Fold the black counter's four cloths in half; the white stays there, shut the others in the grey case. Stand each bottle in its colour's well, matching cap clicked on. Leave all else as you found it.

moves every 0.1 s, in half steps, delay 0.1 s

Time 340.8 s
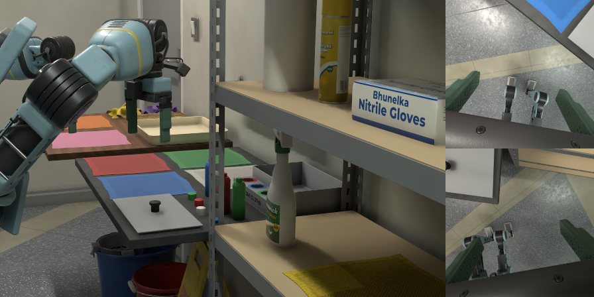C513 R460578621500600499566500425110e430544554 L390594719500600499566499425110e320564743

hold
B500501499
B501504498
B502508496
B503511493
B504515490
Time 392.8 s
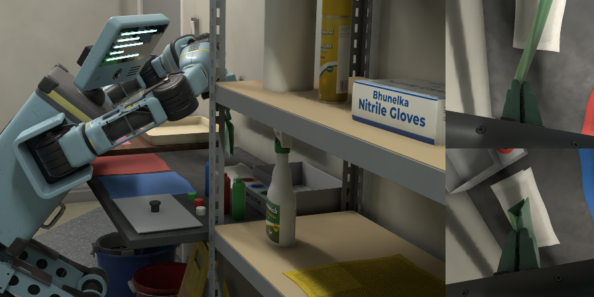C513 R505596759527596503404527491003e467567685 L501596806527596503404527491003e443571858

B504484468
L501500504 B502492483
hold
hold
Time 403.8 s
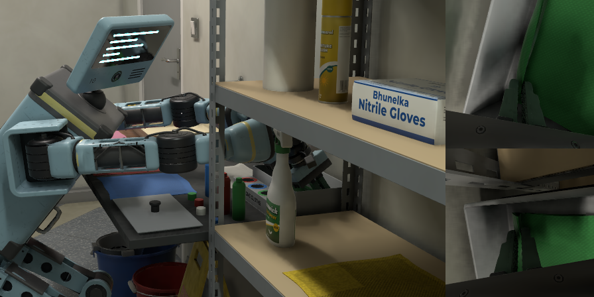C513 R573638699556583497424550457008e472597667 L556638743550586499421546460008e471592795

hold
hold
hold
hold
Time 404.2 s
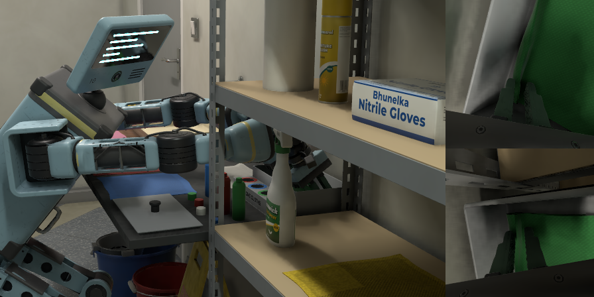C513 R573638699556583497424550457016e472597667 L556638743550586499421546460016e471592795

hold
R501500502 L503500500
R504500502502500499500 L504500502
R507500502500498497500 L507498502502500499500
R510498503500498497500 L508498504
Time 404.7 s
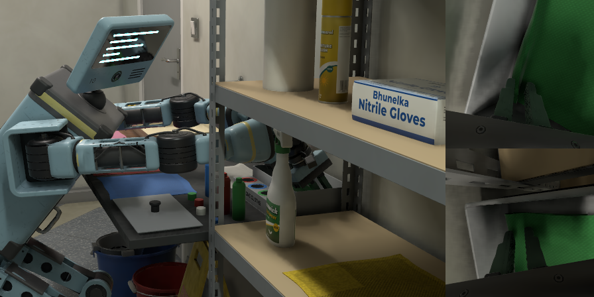C513 R573638699557582498425551457016e472597668 L557638743551586499421546460016e471592794

R509496505500500497500 L510496503
R507496505500500497500 L508496504500498497500
R504492502 L504492502
R500484497502500499500 L500482500
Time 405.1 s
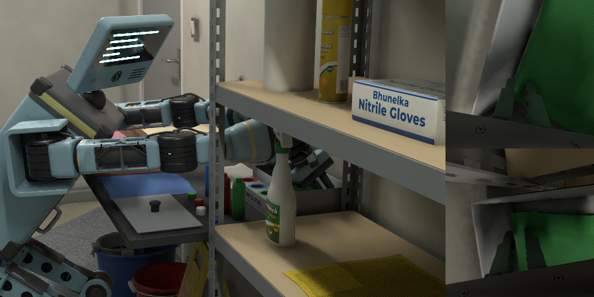C513 R575637700558581498426552457016e472597670 L558637744552585500422548460016e470592793

R496472498501500502503 L496472498500500500503
R492462496 L492462496
R486456496498500504505 L486458496498500501505
R478460492496502508500 L479458493498502504500
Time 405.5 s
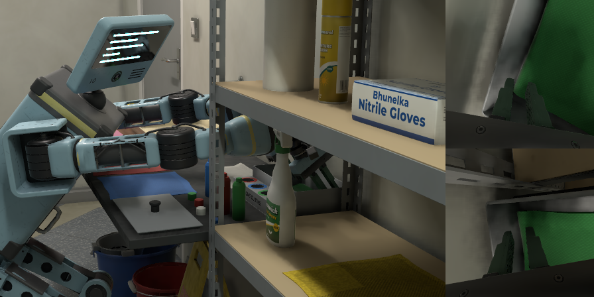C513 R573629699557582498425551457021e472593669 L557629743552586500422547459021e470588794

R471462490494504512503 L473460488498502507503
R464462487494504515500 L463462486497502510500
R459462484495504517503 L459462484497502510503
R456462484494504518500e493468495 L456462484496502508500
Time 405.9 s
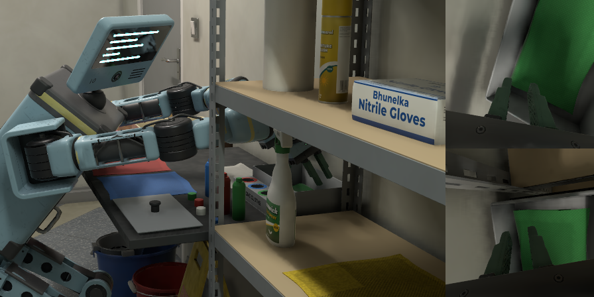C513 R566621696548587494419541457027e471587668 L549621740546589498418542460027e469583795

R459460484494504515505e493464495 L458462482496502508505e492470509
R460458486494504512500 L459460484496502511500
R462454484494504512505 L459452484496502514505
R462456484496504514500 L459456484494504515500
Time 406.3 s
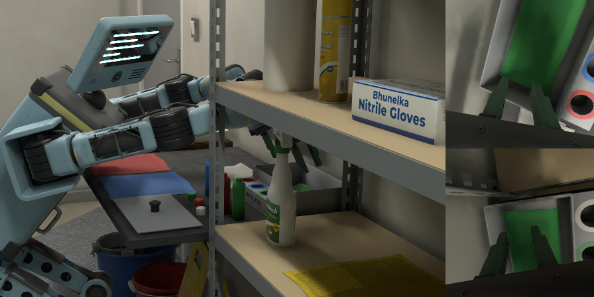C513 R557612693539591488414531458037e469581666 L540612737539592494415534460037e467577796

R464456487497504512506 L463458486494504512506
R464466487496504511500 L467466488494502512500
R466476489496504511500 L471476490497504512500
R465488492501506507500 L476488496500506510500
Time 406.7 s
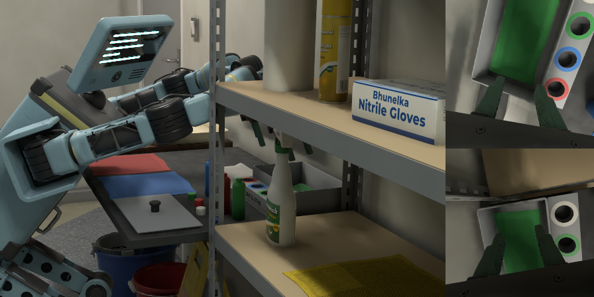C513 R550604690531594485411523460043e467576665 L533604734531595490411525462043e466574795

R468494498505508506500 L478494502503510507500
R466496502507510505500 L480496511505510503500
R462496513508512504500 L477498516505510503500
R461498521508512504500e493494478 L476498524507510505500
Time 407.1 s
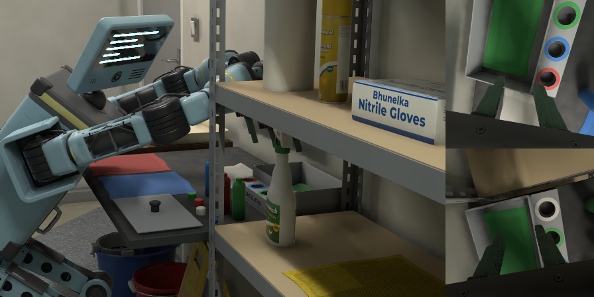C513 R542603691527596487408521468043e466576659 L528604736526596491408522469043e466573798

R459498525507510505500e492492483 L475498530507512505500
R457498532507510505500e493492488 L473498537505512503500
R454500539507510505500 L471500544505510503500
R454498545508510504500 L469498548505510506500
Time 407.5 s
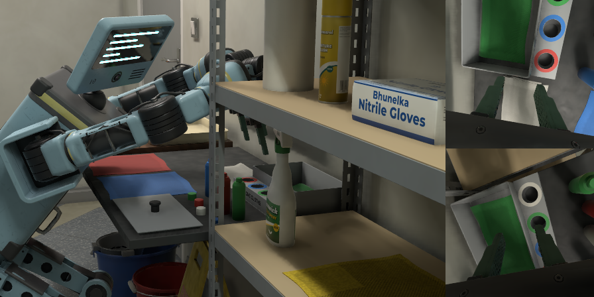C513 R533603698523597490405520476043e465574656 L522603744523597493405521478043e466572807

R452498552508510504500 L468498553505510506500
R450498556507512505500 L468498559507510505500
R449500564508510507500 L466500566507510505500
R448500567508510507500 L464500570507510505500
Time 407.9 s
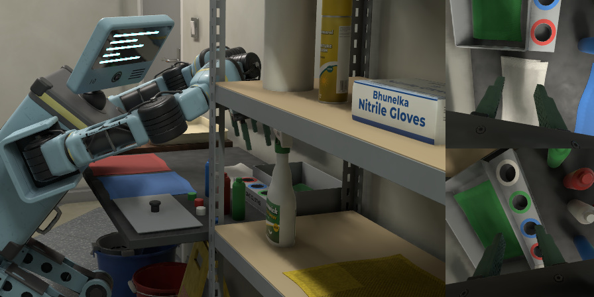C513 R522603710519598494403518485043e465574657 L515603756519598496403519486043e464572820

R447500571508510504500 L465500574504510505500
R444500578508510504500e502488529 L466500579504512505500
R446500579507512505500 L464500583507512505500
R445498585507510505500 L462500587507510505500
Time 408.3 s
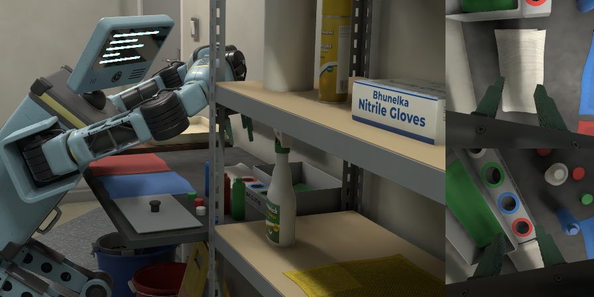C513 R510603726516599498401516494043e466572663 L508603773516599498401516495043e459573836

R450500576507508505500 L467500577507508505500
R472500545 L481500546
R492500512501502502500 L494500512501502502500
hold
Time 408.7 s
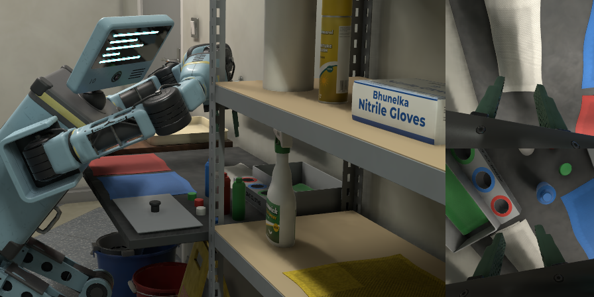C513 R504603736514599500401514499043e466572670 L503603784514599500401514499043e455574845

L502500499
B499501501
B492503506
B481506514
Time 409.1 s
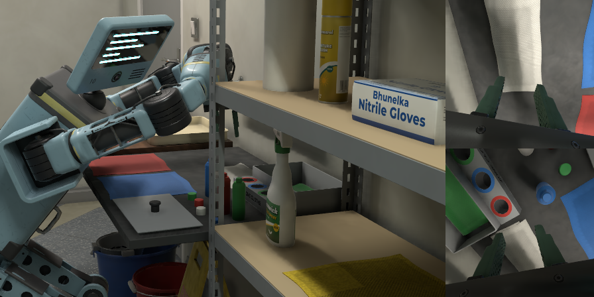C513 R503603737513599500401513498043e466572670 L502603785514599500401514498043e454574846

R497498502 B470510522
B459514530
B450516536
B444518541
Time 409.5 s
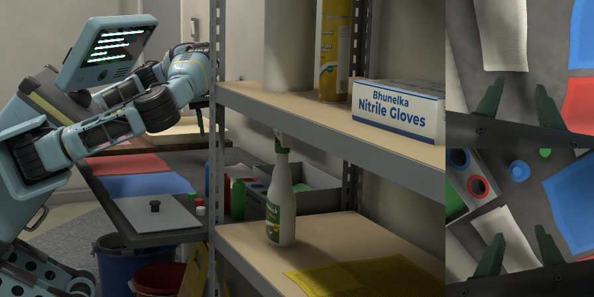C513 R486603754513599501401513490043e455572684 L482603801514599502401514490043e428574858

B440519544
B438520545
B438519545
B440518543
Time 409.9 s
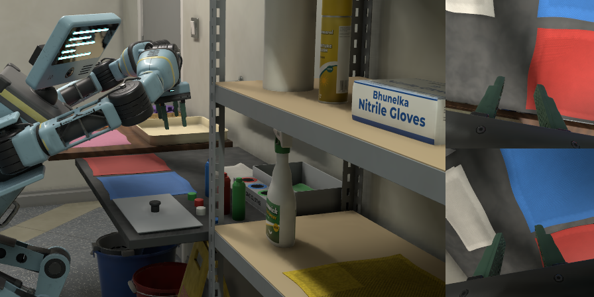C513 R456603778513599503404513477043e435572705 L445603824514599503404514477043e385574873

B446517540
B454515534
B463512528
B473509520
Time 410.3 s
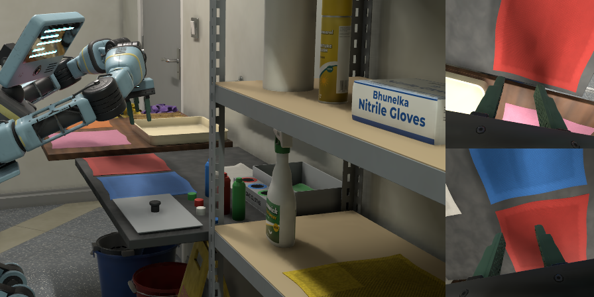C513 R431603794513599504407514467043e417572718 L415603838514599505407514467043e350574880

B484505512
hold
hold
hold
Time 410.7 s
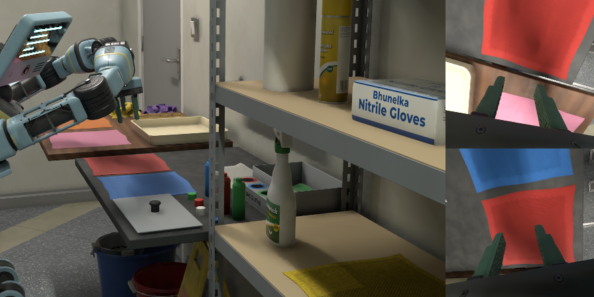C513 R426603796513599504407514465043e414572720 L409603840513599505407514465043e343574881

hold
hold
hold
hold
